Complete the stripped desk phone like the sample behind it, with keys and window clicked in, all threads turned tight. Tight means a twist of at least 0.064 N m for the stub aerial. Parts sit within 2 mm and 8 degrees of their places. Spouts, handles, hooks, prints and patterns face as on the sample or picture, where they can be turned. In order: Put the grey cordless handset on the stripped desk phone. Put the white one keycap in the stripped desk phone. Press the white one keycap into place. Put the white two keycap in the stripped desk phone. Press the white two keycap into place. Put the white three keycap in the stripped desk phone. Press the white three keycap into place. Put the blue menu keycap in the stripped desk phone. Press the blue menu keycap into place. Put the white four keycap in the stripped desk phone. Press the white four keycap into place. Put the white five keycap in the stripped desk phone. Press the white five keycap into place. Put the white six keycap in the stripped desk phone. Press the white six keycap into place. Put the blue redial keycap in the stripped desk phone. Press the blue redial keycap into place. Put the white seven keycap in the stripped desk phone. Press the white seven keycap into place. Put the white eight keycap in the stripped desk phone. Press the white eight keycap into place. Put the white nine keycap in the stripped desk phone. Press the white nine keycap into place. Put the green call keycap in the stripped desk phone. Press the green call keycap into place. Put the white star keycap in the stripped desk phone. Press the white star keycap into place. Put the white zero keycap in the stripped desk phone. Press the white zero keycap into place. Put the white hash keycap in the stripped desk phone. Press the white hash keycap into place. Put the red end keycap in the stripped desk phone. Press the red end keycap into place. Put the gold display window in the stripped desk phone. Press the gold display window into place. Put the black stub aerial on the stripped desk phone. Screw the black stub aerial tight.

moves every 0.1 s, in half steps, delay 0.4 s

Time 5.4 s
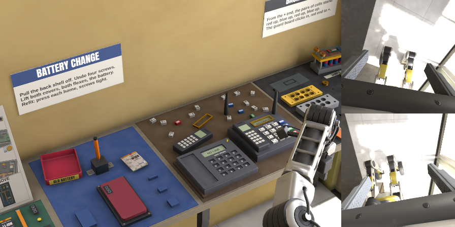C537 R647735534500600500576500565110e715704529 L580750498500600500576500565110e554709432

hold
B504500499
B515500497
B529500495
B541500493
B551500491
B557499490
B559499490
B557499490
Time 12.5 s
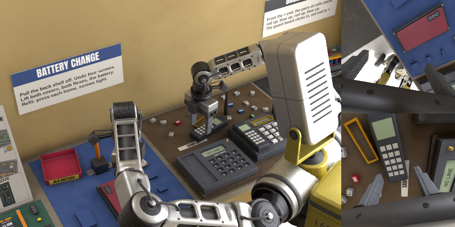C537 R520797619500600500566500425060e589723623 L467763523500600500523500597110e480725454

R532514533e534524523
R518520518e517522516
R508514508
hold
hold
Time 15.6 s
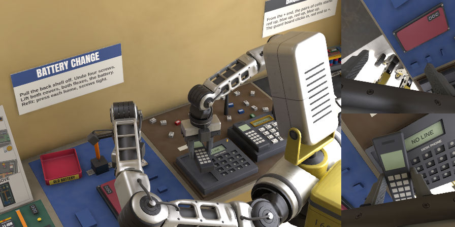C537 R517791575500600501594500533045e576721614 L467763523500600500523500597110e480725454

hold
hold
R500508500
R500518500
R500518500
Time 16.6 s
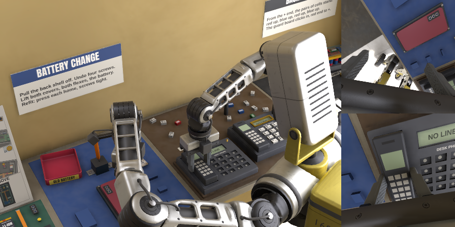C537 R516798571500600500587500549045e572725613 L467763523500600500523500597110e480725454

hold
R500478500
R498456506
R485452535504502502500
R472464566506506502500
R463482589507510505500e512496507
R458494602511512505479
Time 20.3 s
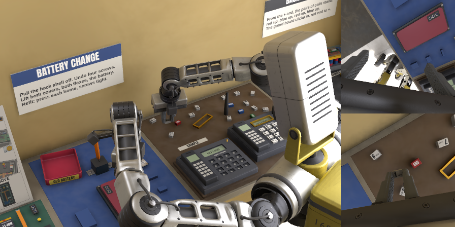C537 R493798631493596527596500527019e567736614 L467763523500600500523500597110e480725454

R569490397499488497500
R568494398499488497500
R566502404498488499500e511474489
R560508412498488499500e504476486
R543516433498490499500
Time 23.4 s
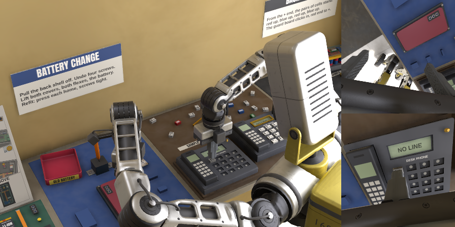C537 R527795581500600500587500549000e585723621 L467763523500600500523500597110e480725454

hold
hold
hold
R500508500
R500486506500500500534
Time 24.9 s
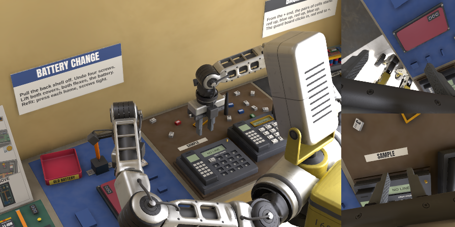C537 R522791610498600504585500553034e592726626 L467763523500600500523500597110e480725454

R534508612506494502500
R542512608505496504500e536514513
R548512604505496504500
R552514600507494503500
R553520591506494502500
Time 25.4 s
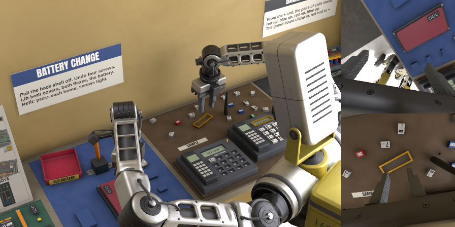C537 R526792643494600508582500558034e600732630 L467763523500600500523500597110e480725454

R547522580505496504500
R533522557505496504500
R519520532
R505512513
R501504503502500501500
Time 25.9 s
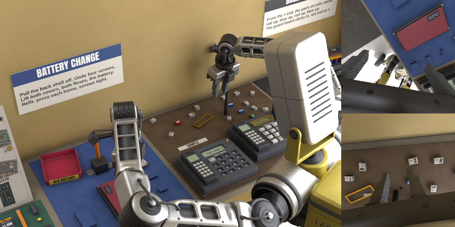C537 R540796670491599512579500561034e610737633 L467763523500600500523500597110e480725454

hold
hold
R501514498
R501528498
R501526498
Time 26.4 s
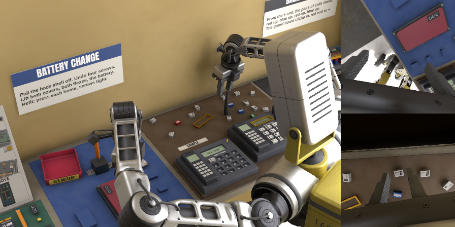C537 R544800677489598514578500563034e613740634 L467763523500600500523500597110e480725454

R501516498500500500466
R500508500
hold
hold
R500500500500502500500
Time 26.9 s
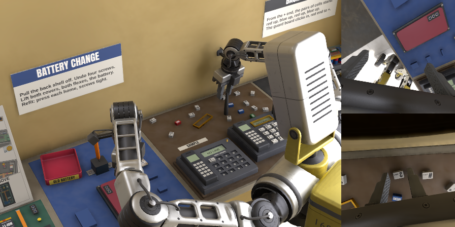C537 R544804676489598514578500563031e613742634 L467763523500600500523500597110e480725454

R499486497500512500500
R495466491500526500500
R485446474500550500500e482464492
R475438457500574500500e469452487
R464444435498584499500
R460456420498586499500
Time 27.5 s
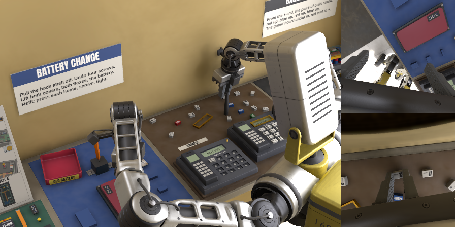C537 R544803676489598515582500557019e613741634 L467763523500600500523500597110e480725454

R457468411500588500500
R459476407500588500500
R464484405500588500500
R469490403500588500500e452474474
R477496399499588502500e459476474
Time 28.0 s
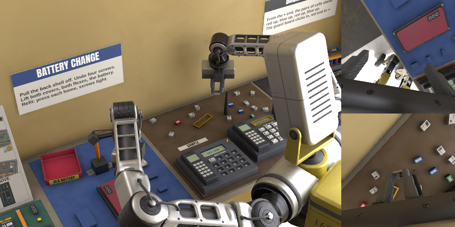C537 R535788659502598518599500489019e605731631 L467763523500600500523500597110e480725454

R484498398499588502500e468480478
R493502397500588500500e477484482
R500506396498588499500e484482482
R508510397497588501500
R514512400500586500500
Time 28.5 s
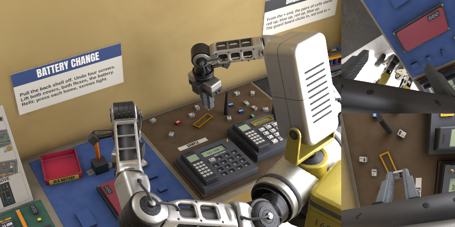C537 R527785632515598511558500419019e591724624 L467764523500600500523500597110e480725454

R520516400500586500500
R521520403500588500500
R523522414500588500500e510472487
R521524429498586499500e510472487
R514524452497574501500
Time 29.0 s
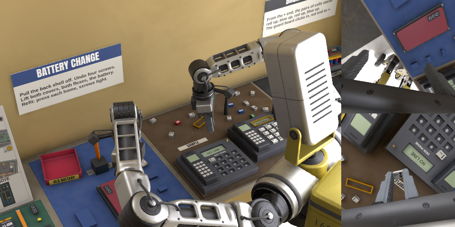C537 R528787604518598497480500402019e588718620 L467763523500600500523500597110e480725454

R506522474500556500500
R502512490500532500500
hold
hold
R500508500500502500500
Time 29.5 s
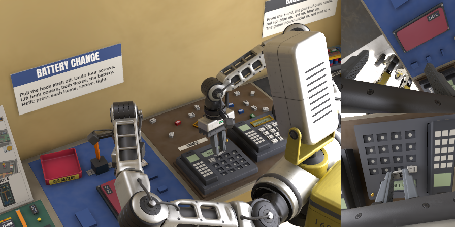C537 R533794584510598485418500443019e590712617 L467763523500600500523500597110e480725454

R498514499500504500500
R500514500
R500512500500500500510
R500508500500500500506
hold
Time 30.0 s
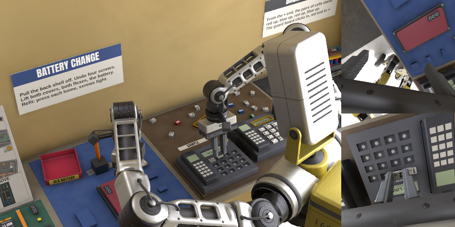C537 R533796583508598484412500452019e590712616 L467763523500600500523500597110e480725454

hold
R502502501
R502490501
R502478501504500502500
R499482502518500510500
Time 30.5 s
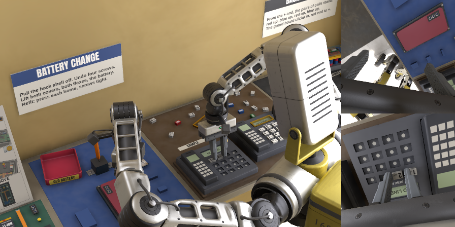C537 R533798583508598484412499453025e589712617 L467763523500600500523500597110e480725454

R499496502531500515475
R499500502523500512500
hold
hold
R500504500
R498514499
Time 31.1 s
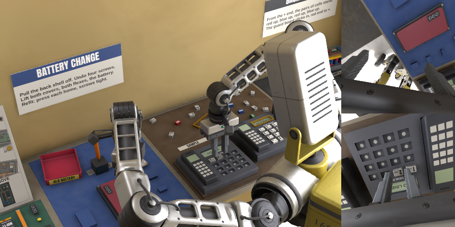C537 R533795584502600496412500453013e590706612 L467763523500600500523500597110e480725454

R500524500
R500532500e486516507
R500532500e488526514
R500532500e488524512
Re486518507
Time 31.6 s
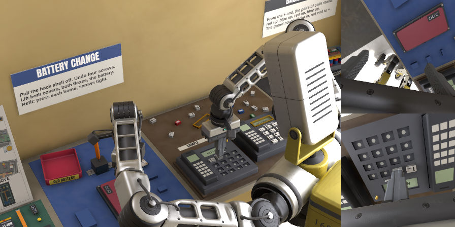C537 R533796584500600500412500452000e590706611 L467763523500600500523500597110e480725454

hold
hold
R500508500
R497486503498498499534
R478468521500488500500
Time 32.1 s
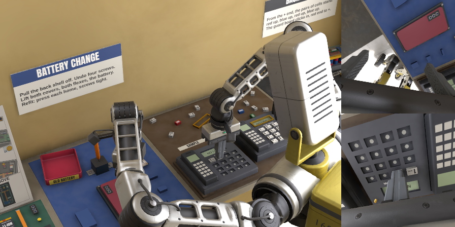C537 R533798584499600501412500453000e589708613 L468763523500600501523500597110e480725454

R456460542500476500500
R438474561500468500500
R429490572500462500500
R424500574500460500500
R424506574500460500500
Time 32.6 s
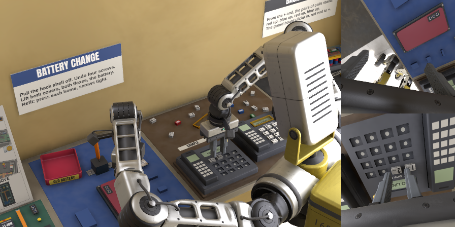C537 R531795586500600500414500449034e590709614 L467763523500600500523500597110e480725454

R424514574501460503500
R426518573501460503500
R434524566502460501500
R445528553502460501500
R464528535501466503500
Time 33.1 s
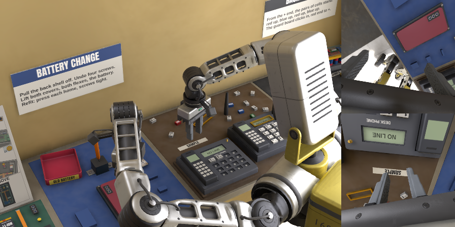C537 R512792605501600499437500423034e581720616 L467763523500600500523500597110e480724454

R480524518501474503500
R491514507502486501500
hold
hold
R500500500500500500500
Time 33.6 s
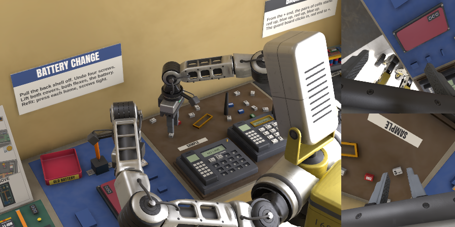C537 R496798621500600499468500405034e567734613 L467763523500600500523500597110e480724454

hold
hold
R500514500
R500528500
R502526501
R502516501500500500466
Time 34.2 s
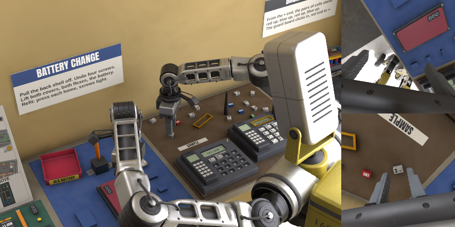C537 R495800622500600500474500403034e566736612 L467763523500600500523500597110e480725454

R500508500
hold
hold
R500498500500498500500
R506490496500488500500
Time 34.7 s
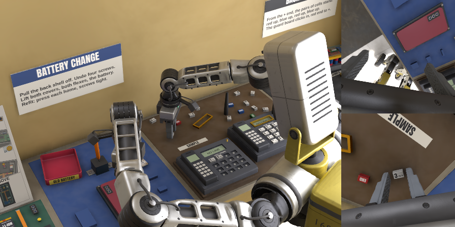C537 R495805622500600500474500403019e566738613 L467763523500600500523500597110e480725454

R513478490500474500500
R528472479500448500500e531466515
R544470466500424500500
R557468457498414499500
R565470449498414499500
R568476446500414500500
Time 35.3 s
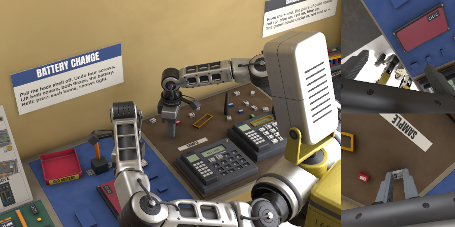C537 R496803621500600500484500401019e567736614 L467763523500600500523500597110e480725454

R571480445498412499500
R571484445499412497500e551484519
R571486445499412497500e546486515
R571492445498412499500e543494516
R570498447498414499500
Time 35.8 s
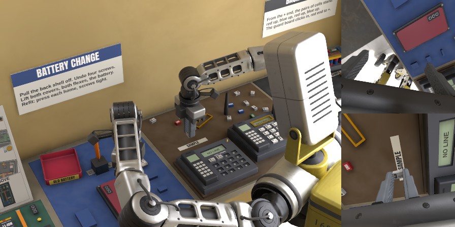C537 R512795608499600501559501419019e582727621 L467763523500600500523500597110e480725454

R560504454501414498500
R548508464501416498500
R530514476498428499500
R516516487498444499500e501510503
R507512494500468500500
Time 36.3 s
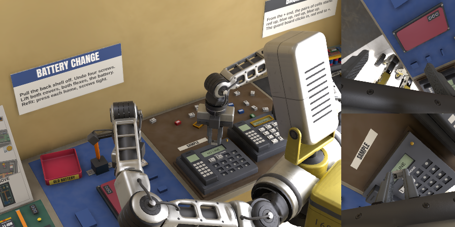C537 R532792593499600500600500491019e595725626 L467763523500600500523500597110e480724454

hold
hold
hold
R499506502
R499514502500498500500
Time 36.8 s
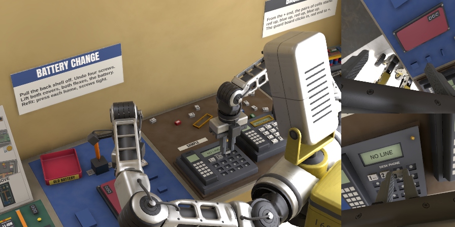C537 R539795587500600500587500549019e598727628 L467764523500600500523500597110e480725454

R500516500
R500512500500498500510
R500506500500500500506
hold
hold
R500500500
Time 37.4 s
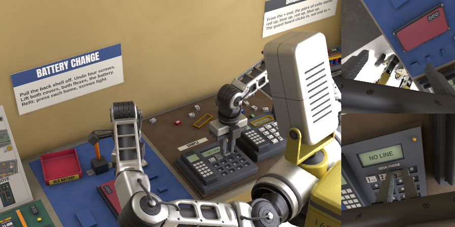C537 R539798588500600500587500550019e597729628 L467763523500600500523500597110e480725454

R500490500
R500478500501500498475
R500482500
R500494500
hold
R500502500
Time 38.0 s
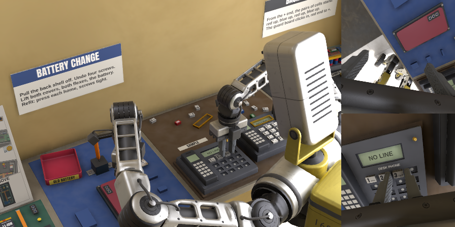C537 R539797588500600500587500550025e597729628 L467763523500600500523500597110e480725454

R500512500
R500524500
R500532500
R500532500
R502532501
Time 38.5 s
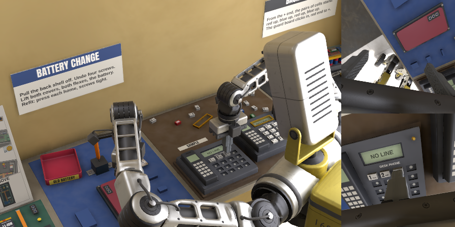C537 R539795588500600500587500550000e597728628 L467763523500600500523500597110e480725454

hold
hold
hold
R502508501
R500482504498500499534
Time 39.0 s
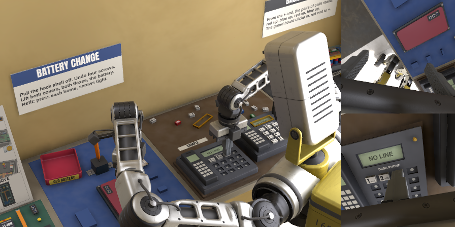C537 R539798588499600501587500550000e597729629 L467763523500600501523500597110e480724454

R497452527500502500500e522480498
R495428554500504500500e535474499
R492424577500506500500
R492428592500508500500
R495434602500508500500
R497442605500506500500
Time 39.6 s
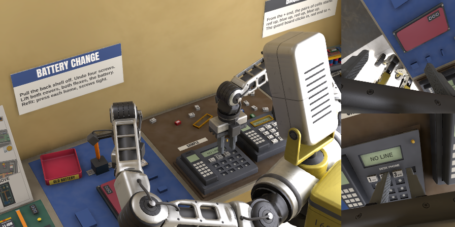C537 R539793590500600500587500549034e599728628 L467763523500600500523500597110e480725454

R502450609500506500500
R510458612502508501500e515496500
R520472614503508499500e513498501
R526486615503506499500e511506505
R531512613500506500500e514518508
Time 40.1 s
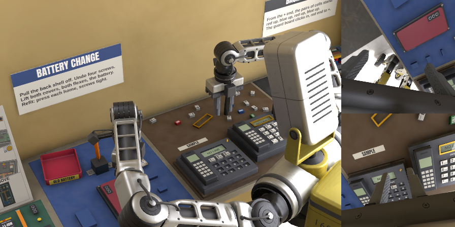C537 R538774616500600499590500544034e608725629 L467763523500600500523500597110e480725454

R534538605500508500500e513526510
R530570588502508501500
R524592566503508499500
R516604544503508499500
R507600525502506501500
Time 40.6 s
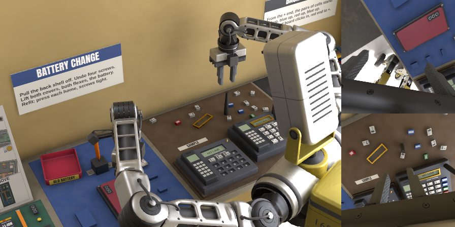C537 R543768647500600499593500538034e612727630 L467763523500600500523500597110e480725454

R504582510500506500500
R501558503
R500528500502502501500
hold
R500500500
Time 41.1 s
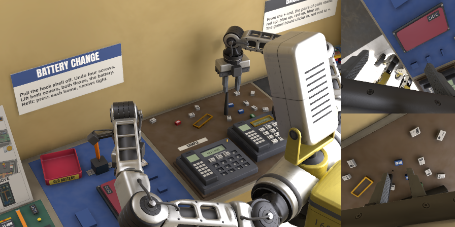C537 R549792663500600500595500531034e615738634 L467763523500600500523500597110e480725454

hold
R500502500
R501514498
R501526498
R500524500
R498516499500500500466e498498499
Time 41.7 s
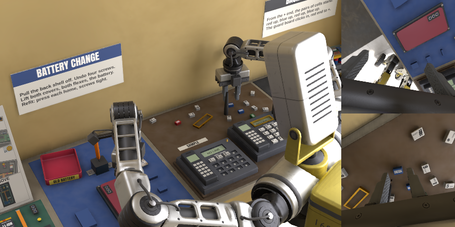C537 R549800664500600500596500529034e615741634 L467763523500600500523500597110e480725454

hold
hold
R500500500
R501498498500502500500
R508488492500512500500
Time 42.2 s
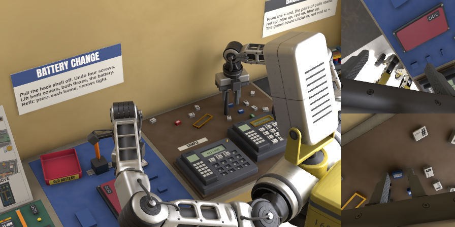C537 R550805664500600500596500529022e615742635 L467763523500600500523500597110e480725454

R516478483500526500500
R530468465499550502500
R542464446499572502500
R551464430498584499500
R554466423498586499500
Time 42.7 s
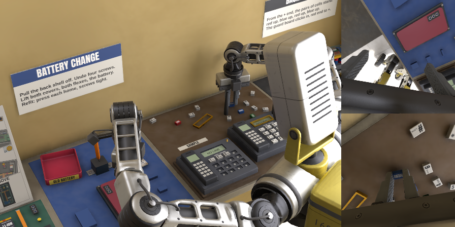C537 R551804662500600500598500522019e616742635 L467763523500600500523500597110e480725454

R550466417498586499500e563494485
R541468411498586499500e549494486
R528472406498586499500e532496490
R515474402498586499500e514488493
R494476400498586499500e487476499
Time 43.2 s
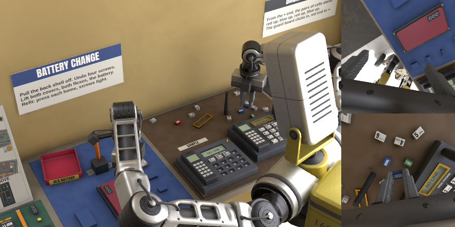C537 R563794645499600501588501453019e633740632 L467763523500600500523500597110e480725454

R475482403498586499500e464464502
R459488407498586499500
R445494412498586499500
R437504417497586501500
R434514425499586502500e404452486
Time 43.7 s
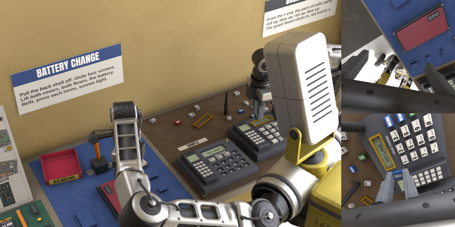C537 R567786619499600501526501403019e639736630 L467763523500600500523500597110e480725454

R439526438500586500500e410460482
R451536451500584500500e424476484
R470538472499572502500e452490491
R488532488499554502500e476498496
R497520497499530502500
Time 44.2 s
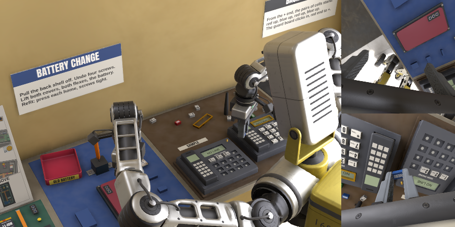C537 R551788596500600501447501415019e617723629 L467763523500600500523500597110e480725454

R498506499500510500500
hold
hold
R499508502
R499514502
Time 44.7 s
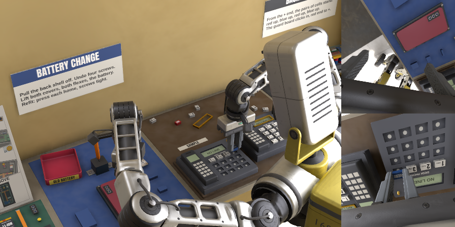C537 R546795591500600500413500451019e605720627 L467763523500600500523500597110e480725454

R500514500
R501512498500500500510
R500508500500500500506
hold
hold
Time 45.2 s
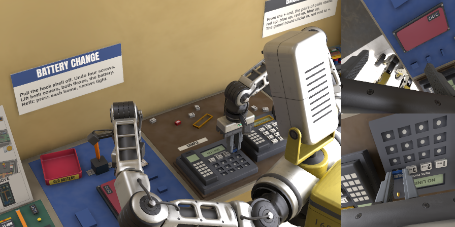C537 R545797591500600500413500451019e604721627 L467763523500600500523500597110e480725454

R500502500
R498490499
R498478499
R500482500
hold
hold
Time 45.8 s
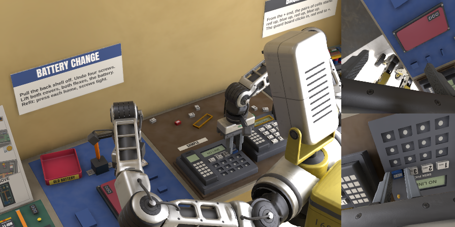C537 R546798591500600500413500451025e604721627 L467763523500600500523500597110e480725454

R500500500500500500475
hold
hold
hold
R500502500
